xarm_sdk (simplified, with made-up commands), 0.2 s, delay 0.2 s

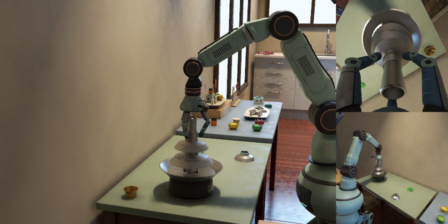R 457 -60 234, 1 1 -100, 100 -6 1, 55, tips 0 -35 146, 31 18 147, -31 18 147. Base. Camera 616 1469 650, -4 -98 -21, -100 4 0
arm.set_servo_cartesian([457.2, -60.5, 233.6, 179.5, -0.4, 86.6])
arm.set_gripper_position(329)
arm.move_thumb(0.0, -35.3, 146.3)
arm.move_index(30.9, 17.6, 146.9)
arm.move_middle(-30.7, 18.2, 146.8)
base.move(0.0, 0.0, 0.0)

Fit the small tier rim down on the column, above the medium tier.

arm.set_servo_cartesian([457.3, -61.9, 304.0, 178.9, -0.1, 86.4])
arm.set_gripper_position(342)
arm.move_thumb(0.0, -37.3, 146.3)
arm.move_index(32.5, 18.6, 146.9)
arm.move_middle(-32.7, 19.2, 146.8)
base.move(0.0, 0.1, 0.0)
